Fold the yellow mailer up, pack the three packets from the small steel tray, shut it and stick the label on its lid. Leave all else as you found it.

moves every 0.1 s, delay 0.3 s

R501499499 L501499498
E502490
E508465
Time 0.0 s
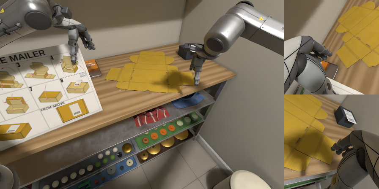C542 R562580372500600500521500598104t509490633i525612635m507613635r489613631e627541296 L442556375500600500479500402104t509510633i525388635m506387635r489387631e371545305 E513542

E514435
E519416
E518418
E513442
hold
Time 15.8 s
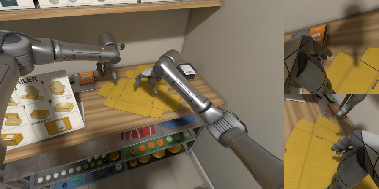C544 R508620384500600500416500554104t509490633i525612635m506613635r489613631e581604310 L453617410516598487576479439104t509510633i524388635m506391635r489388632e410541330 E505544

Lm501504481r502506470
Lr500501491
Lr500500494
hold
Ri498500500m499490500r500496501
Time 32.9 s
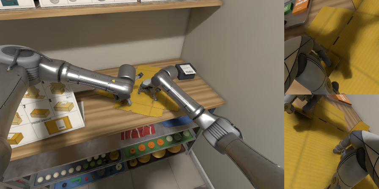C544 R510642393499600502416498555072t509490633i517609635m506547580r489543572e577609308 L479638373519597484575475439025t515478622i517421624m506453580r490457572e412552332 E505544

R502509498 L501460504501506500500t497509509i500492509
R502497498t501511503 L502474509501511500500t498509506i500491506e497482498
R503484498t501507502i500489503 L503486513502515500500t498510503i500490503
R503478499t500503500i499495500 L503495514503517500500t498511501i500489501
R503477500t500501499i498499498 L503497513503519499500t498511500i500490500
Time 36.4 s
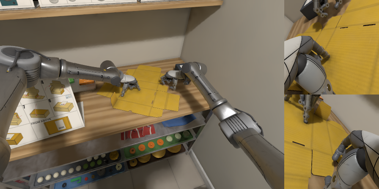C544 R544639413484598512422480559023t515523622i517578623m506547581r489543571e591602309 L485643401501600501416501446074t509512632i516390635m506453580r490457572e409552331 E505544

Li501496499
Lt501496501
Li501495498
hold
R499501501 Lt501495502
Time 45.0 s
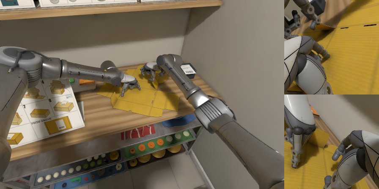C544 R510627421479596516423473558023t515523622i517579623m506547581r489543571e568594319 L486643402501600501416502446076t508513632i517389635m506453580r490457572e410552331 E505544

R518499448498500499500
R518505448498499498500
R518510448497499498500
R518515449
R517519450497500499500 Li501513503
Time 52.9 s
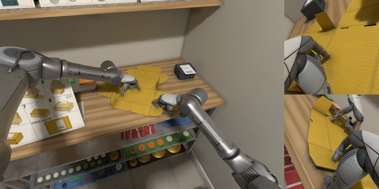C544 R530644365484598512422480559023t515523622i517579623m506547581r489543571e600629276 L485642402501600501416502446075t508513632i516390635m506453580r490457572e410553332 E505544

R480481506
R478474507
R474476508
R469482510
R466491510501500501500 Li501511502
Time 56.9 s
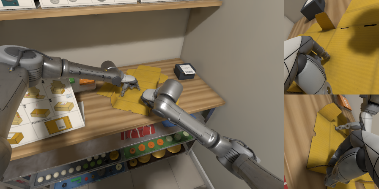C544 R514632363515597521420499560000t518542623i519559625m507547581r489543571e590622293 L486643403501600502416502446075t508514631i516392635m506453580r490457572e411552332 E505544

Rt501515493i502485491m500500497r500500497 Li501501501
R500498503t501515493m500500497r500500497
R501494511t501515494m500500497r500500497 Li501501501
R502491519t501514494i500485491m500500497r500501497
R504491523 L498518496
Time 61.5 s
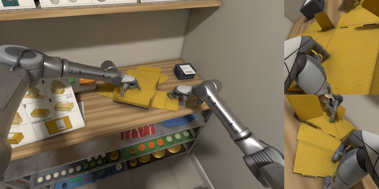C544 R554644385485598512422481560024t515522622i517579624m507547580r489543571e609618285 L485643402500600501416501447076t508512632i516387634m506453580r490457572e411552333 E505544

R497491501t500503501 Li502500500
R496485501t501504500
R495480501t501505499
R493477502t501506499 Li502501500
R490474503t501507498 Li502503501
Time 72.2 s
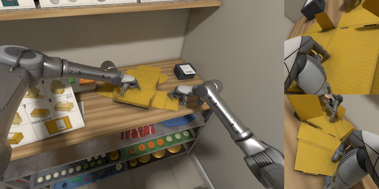C544 R555644384484598512422480560024t515523622i517578623m507547580r489544572e610618285 L485643403501600502416502446077t508514631i516389634m506453580r490457572e411552332 E505544

Rt500502501
Rt500503501
hold
hold
Rt501504501
hold
hold
Rt501505500
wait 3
Rt501505500
Rt501506500
hold
hold
Rt501506500
hold
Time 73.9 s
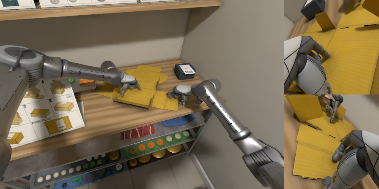C544 R553644385485598512422481560024t515522622i517578623m507547580r489544572e609618286 L485643403501600502416502446077t508514631i516389634m506453580r490457572e410552332 E505544

Rt501507500
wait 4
Rt501507500
hold
hold
R496501501
R495499501
R495497502
R495495501t501508499
R495491501
R495488501t502509498
R494486502t502510497
R494486502
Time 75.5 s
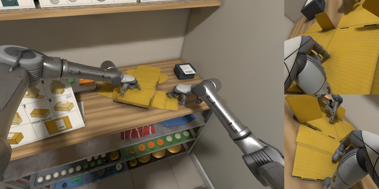C544 R553643385485598512422480560025t515521624i517578623m507547580r489544572e609618286 L485643403501600502416502446077t508514631i516389635m506453580r490457572e410552332 E505544

R495490502
hold
R497500501
hold
hold
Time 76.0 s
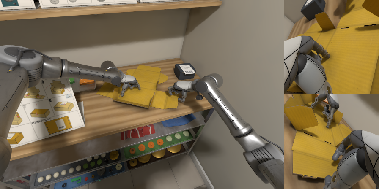C544 R552636385484598512422480560023t515523622i517578623m507547580r489544572e609616288 L485643403501600502416502446077t508514631i516389634m506453580r490457572e410552332 E505544

hold
Rt501507499
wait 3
Rt501506499
Rt501506500
hold
hold
R497501501
Rt501506499
hold
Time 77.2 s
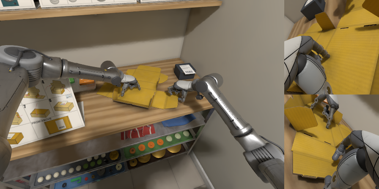C544 R552636385484598512422480560023t515523622i517578623m507547580r489544572e609616288 L485643403501600502416502446077t508514631i516389634m506453580r490457572e410552332 E505544

hold
Rt501505499
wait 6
R495494501
R493487502
R491483503
R490482503
R489482503
R488482504
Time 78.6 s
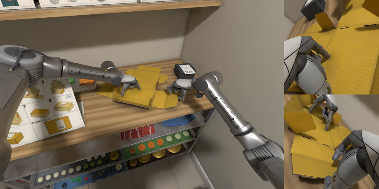C544 R551633385484598512422480560023t515523622i517578623m507547580r489544572e609615289 L485643403501600502416502446077t508514631i516389634m506453580r490457572e410552332 E505544

R486481504
R484482505
R482483505t501504500
R480484506t501503500
R478485507
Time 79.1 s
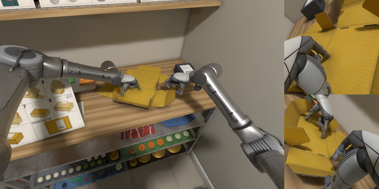C544 R546623387484598512422480560022t515524622i517578623m507547580r489544572e608611294 L485643403501600502416502446077t508514631i516389634m506453580r490457572e410552332 E505544

R477487507t500502500
R477488507t500501500
R477490507
R476492508
R475495508t500500499
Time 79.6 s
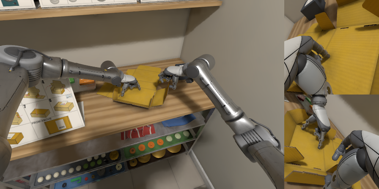C544 R535615389484598512422480560021t515525622i517578623m507547580r489544572e602608300 L485643403501600502416502446077t508514631i516389634m506453580r490457572e411552332 E505544

R475498508t500499500
R475500507
R475500508
R476502507
R485501505
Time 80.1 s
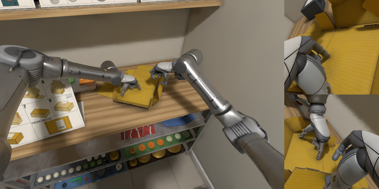C544 R523612393484598512422480560023t515524622i517578623m507547580r489544572e594605307 L485643402501600502416502446077t508514631i516389634m506453580r490457572e411552332 E505544

hold
R500501501
hold
Rt500499500
hold
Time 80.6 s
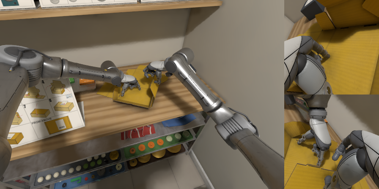C544 R516612395484598512422480560023t515523622i517578623m507547580r489544572e588604310 L486643402501600502416502446077t508514631i517389634m506453580r490457572e411552332 E505544

hold
R500502501t500501500
hold
hold
hold
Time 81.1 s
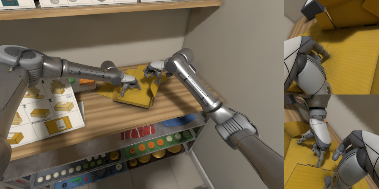C544 R515612395484598512422480560024t515522622i517578623m507547580r489544572e588604310 L485643402501600502416502446077t508514631i517389634m506453580r490457572e411552332 E505544

hold
hold
hold
hold
hold
hold
Rt500502500
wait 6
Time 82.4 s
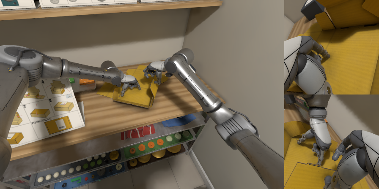C544 R516612395484598512422480560023t515523622i517578623m507547580r489544572e588604310 L485643402501600502416502446077t508514631i516389634m506453580r490457572e411552332 E505544

hold
Li501513503
hold
Rt500500501
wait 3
Rt500501499
R504491500e499498502
R512471497
R518464504i500497501 Li502513503
R518479523500500499500i500496500
R515500538501499495500i501495500
R512514541502497490500t500502500i500498499r500500499
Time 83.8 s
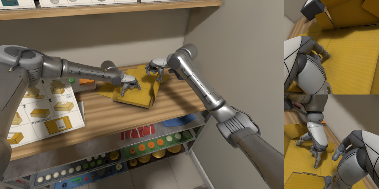C544 R519605394484598513422480560023t515523622i517578623m507547580r489544572e589602310 L486643402501600502416502446077t508514631i516389634m506453580r490457572e411552332 E505544

R512521537504495487500t501507499i501494498m500500499r500500498
R512525534505495486500t500502500i500498500m500500501r500500499
R511527530504496486500t501504500m500500501r500500501
R508528524503496488500t500504500i500497500m499500500r500500501
R506529517503497492500t500500501i500500501m499500500
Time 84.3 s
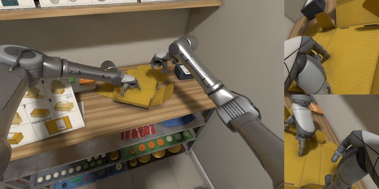C544 R527608412497599515417489555016t516527622i518571622m507547579r489544570e586590318 L486643402501600502416502446077t508514631i517389635m506453580r490457572e411552332 E505544

R503531510t500501500i500499500m500501500
R502526505i500501500m500500501
R501514502i500501500
hold
Li501513503
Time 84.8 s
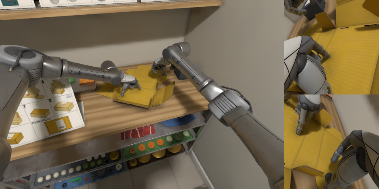C544 R531622422510598519414499551013t516529622i518571624m506547580r489544571e579585321 L485643402501600502416502446077t508514631i517389635m506453580r490457572e411552332 E505544

hold
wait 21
R500507500t500502500i500498500 Li502513503
R501512500t500503500i500497499m500500499r500500499
R502515500t500501500i500499500r500499500
R502515500t500503500i500496500r500500501
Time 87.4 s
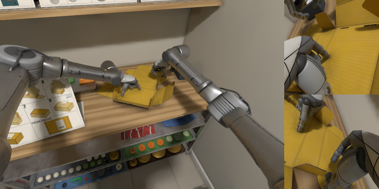C544 R531624422511597520414499551013t516530622i518572624m506547581r489544571e578587321 L485643402501600502416502446077t508514631i516389635m506453580r490457572e411552332 E505544

R501515500t501504500i500496500m500500501r500500501
R501513500i501495500
R501509500t500503499i500496499m500501500r500500499
Rt500508498i501492497m500500497r500500497
Rt500501500i500499500m500501500r500500499
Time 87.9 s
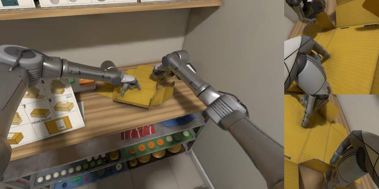C544 R531632422510597520414499551006t517534622i518568624m506546580r489543572e578590320 L485643402501600502416502446077t508514631i517389635m506453580r490457572e411552332 E505544

Rt500504499i501496499m500500499r500500499
Rt500498502i500501502m500501502r500500502
Rt500502501i500497501
Rt500503501i500497501m500500502r500500501 Li501513503
Rt501505500i500495500
Rt501505500i501495500
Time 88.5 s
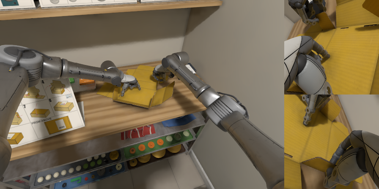C544 R532633422511597520414499551000t518539622i519563623m507547579r489543571e578590319 L485643402501600502416502446077t508514631i517389635m506453580r490457572e411552332 E505544

Rt500501499i500499499
Rt500506497i501493496m500500498r500500498
Rt501512495i502488493m500500496r500500497
Rt502515493i503485491r500500497
Rt501515494m500500497r500500497
Rt501515494m500500497r500500497
R499497497t501515494m500500497r500500497
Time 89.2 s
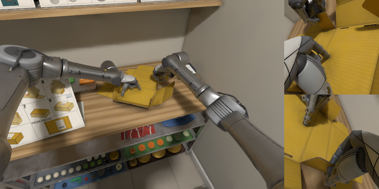C544 R532633422510597520414499551000t518543622i519559624m507547578r489543570e578590319 L485643402501600502416502446077t508514631i516389635m506453580r490457572e411552332 E505544

R497493492t501514493m500500497r500500497
R495491488t501514493m500500497r500501497
R494491485t501514493m500500497r500501497
R493492483t501514493i503485491m500500497
R493494482t501514493m500501497r500501498
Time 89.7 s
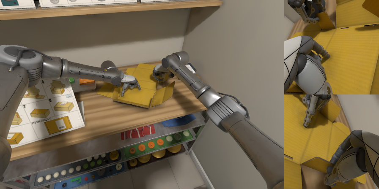C544 R531632420510597520414499550000t519544622i519559624m507547573r489543565e579591319 L486643402501600501416502446077t508514631i516389635m506453580r490457572e411552332 E505544

R493497482t501514493
R493500482t501514494m500501498r500501499
R494502481t501514494m500501499r500502499
R494505481t501513494
R494507482t501513494
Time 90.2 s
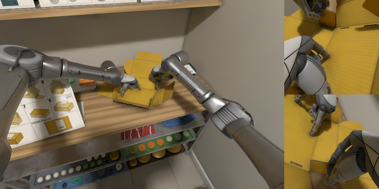C544 R528628412510597520414499551000t519544622i521559623m507548569r489545561e583596315 L485643402501600501416502446077t508514631i517389635m506453580r490457572e411552332 E505544

R494509482t501513494
R495511484t501513494
R496512485t501513494
R496513487t501513494
R496513488t501513494
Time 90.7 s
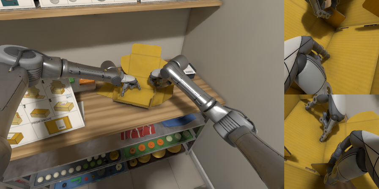C544 R525630403510597521414498551000t519545622i521559623m507549568r489547560e587603311 L485643402501600502416502446077t508514631i517389635m506453580r490457572e411552332 E505544

R497511491t501514494
Rt501514494
Rt501514493i501486492
Rt502514493
hold
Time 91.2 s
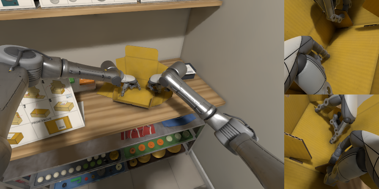C544 R523635397510597520414499551000t519545622i521559623m507549568r489547560e588608307 L485643402501600502416502447076t508514631i516389635m506453580r490457572e411552332 E505544

hold
hold
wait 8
Rt504514494i498486492
Rt505514494
Rt505514493i499486492
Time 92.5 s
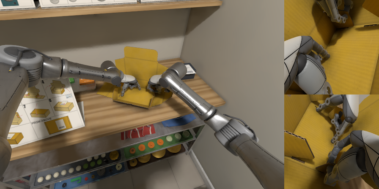C544 R523635396510597520414499551000t519545621i525557623m507549568r489547560e588608306 L485643402501600502416502447077t508514631i516389635m506453580r490457572e411552332 E505544

Rt505515493i502487493
Rt505515493
Rt505515493
Rt505515493
Rt505515493
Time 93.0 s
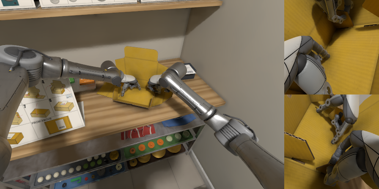C544 R523635396510597520414499550000t519544622i520558624m507549568r489547560e588608306 L486643402501600502416502447076t508514631i516389635m506453580r490457572e411552332 E505544

Rt505515493
Rt505515493
Rt505515493
Rt505515493 L497513496
Rt505515493 L497499496
Rt505515493 L498482496t502489503i500511502
Rt505515493 L499463497t502489502
Rt505514493 L500453498500498501500t501490501i499503499e495471497
Rt505514493 L498458498499495502500t502490500i500506498
Rt505514493 L495469501497492502500t499500500i500498500
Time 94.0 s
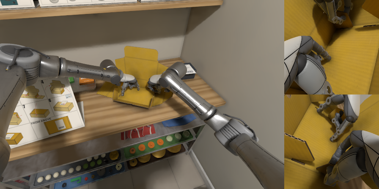C544 R523635396510598520414499550000t519544622i520558623m507549568r489547560e588608305 L485640401501600500416501446064t509507633i517399637m506453580r490457572e409549330 E505544

Rt505514494 L492481503496488502500t500490500i500509500m500500498r500500498
Rt505514494 L489488505496484503500t500500499i500503499m500501500r499500500
Rt505514494 L488491505496483504500t500499499i500500499m500500501
Rt505514494 L489492505496483504500t500500499i500497499m500500501r500500501
Rt505514494 L489492505495483504500t500491500i500508499m500500499r500500499e510490503
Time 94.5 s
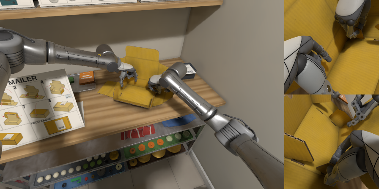C544 R523635395510597520414499550000t519544621i520558623m507549568r489547560e588608305 L482622401498600497422497437051t511496635i516403636m506453580r490457571e406537328 E505544

Rt505514494 L489493504495483504500t501498499i500501499m500500499r501500500e510491503
Rt505514494 L489492505496483504500
Rt505514493 L488493505496483504500m500500501r500500501
Rt505514493 L488491505496483504500
Rt505514494 L489494504496484504500
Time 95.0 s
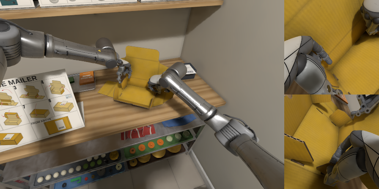C544 R523635395510597520414499550000t519544622i520558623m507549568r489547560e588608305 L476618404495599487446486417040t512488634i516411634m507453580r489457571e409531328 E505544

Rt505514494 L490500504496487504500
Rt505514494 L493503503497491503500
Rt505514494 L497503500499495502500
Rt505514494
Rt505514494 L501499499
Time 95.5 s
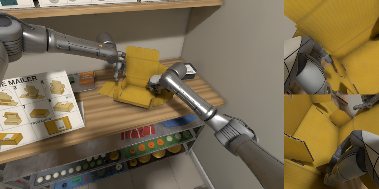C544 R523635395510597520414499550000t519544622i520558623m507549568r489547560e588608305 L469615407494597478473477407046t512492633i516406634m506453581r489457572e412529329 E505544

Rt505514494
Rt505514494 L502502500500501500500
Rt505514493 L505510502500503500500
Rt505514493 L506516503500503500500
Rt505514494 L505516501e510511505
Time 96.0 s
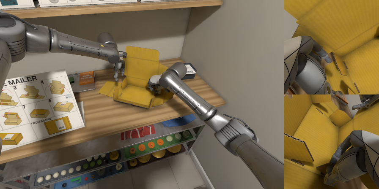C544 R523635395510597520414499550000t519544622i520558623m507549568r489547560e588608305 L469616407493597476478475406046t512492633i516406634m506453581r489457572e413529330 E505544

Rt504514494 L502512499
Rt504514494 L500510499
Rt503509496i501492496 L500510498
R501499500t500501499i500498499 L500510498i500498501
R501498500t500500499i501500500 Li500496501
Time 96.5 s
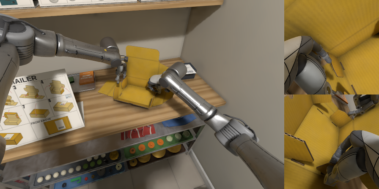C544 R523635395510597520414499550000t519544622i520558623m507549568r489547560e588608305 L470622408492597477475475406045t512492633i516407634m506453581r489457572e415532331 E505544

R502497500t500499500i500501500
R502494500t500501500i500500499 Li500493501
R501488500t500501500 Li501492501
R499484497500501500500t500498499i500502499 Li501491500
R498484489500502499500t499493500i499506500m500499502r500499502 Li501490500
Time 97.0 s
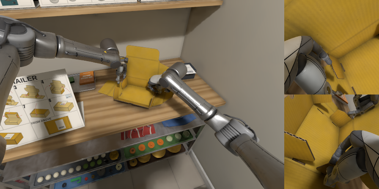C544 R524635396511597520414499551000t518543622i520559624m507549568r489547560e588608306 L471623410493598479475478406043t512492633i516411634m506453581r489457572e415533332 E505544

R495487480501504499500t499490500i499510500m500498507r500497506 Li501489500
R493491472501506499500i499507501m500498508r500497507 Li501488500
R491494468501507499500t500498500i500501500m500499508r500498507 Li501487500
R491497468500506499500m500500506r500499505 Li501486500
R492501471500505499500t500502501i500498500r500500504
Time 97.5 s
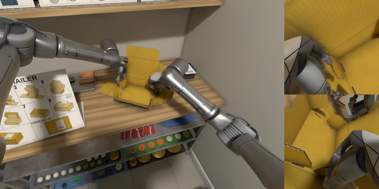C544 R523628391512597520415499553004t517537622i519566623m507547570r489546563e590608305 L470623410493598479475478406043t512492633i516411634m506453581r489457572e415533332 E505544

R493504476500505499500t500500501 Li500485499
R495506482500504500500t500505499i500495498m500501499r500500499 Li500485499
R498503491500502500500t500502500i500498500m500501501r500500501 Li500484499
R500502497t500505499i500496499m500501500r500500499
Rt500499500i500501501m500500501r500500501 Li500483499
